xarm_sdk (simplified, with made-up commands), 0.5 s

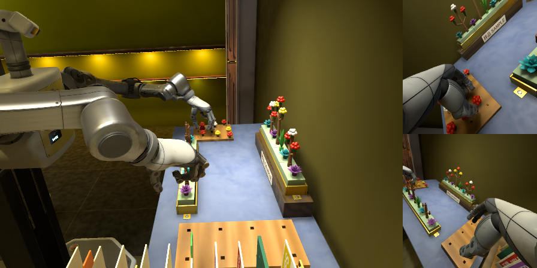R 569 -386 231, -6 33 -94, 91 40 8, 69, tips 12 9 134, 26 93 136, 7 93 135, -11 43 71. L 624 319 50, 0 0 -100, -97 23 0, 36, tips 14 -24 134, 25 -77 135, 6 -77 135, -11 -44 71. Base. Camera 640 -918 586, -2 91 -42, 100 0 -5
right.set_servo_cartesian([569.2, -385.7, 230.5, 175.4, -19.0, 115.0])
right.set_gripper_position(562)
right.move_thumb(11.7, 8.6, 134.1)
right.move_index(25.8, 93.2, 136.0)
right.move_middle(6.7, 93.5, 135.4)
right.move_ring(-11.0, 43.2, 71.2)
left.set_servo_cartesian([624.0, 319.5, 50.4, -179.9, 0.3, -103.0])
left.set_gripper_position(297)
left.move_thumb(14.2, -24.2, 134.4)
left.move_index(25.2, -76.7, 135.4)
left.move_middle(6.5, -76.5, 135.0)
left.move_ring(-11.1, -44.0, 71.0)
base.move(0.0, 0.0, 0.0)

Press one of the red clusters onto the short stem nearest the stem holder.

right.set_servo_cartesian([569.3, -385.6, 230.5, 175.3, -19.1, 115.0])
right.set_gripper_position(563)
right.move_thumb(11.3, 8.5, 134.1)
right.move_index(25.8, 93.3, 136.0)
right.move_middle(6.7, 93.4, 135.4)
right.move_ring(-11.1, 44.0, 70.7)
left.set_servo_cartesian([623.7, 319.9, 26.8, -180.0, 0.3, -103.5])
left.move_thumb(14.4, -24.2, 134.5)
left.move_index(25.2, -76.9, 135.5)
left.move_middle(6.5, -76.7, 135.1)
left.move_ring(-11.1, -44.0, 71.1)
base.move(-0.1, 0.1, 0.0)
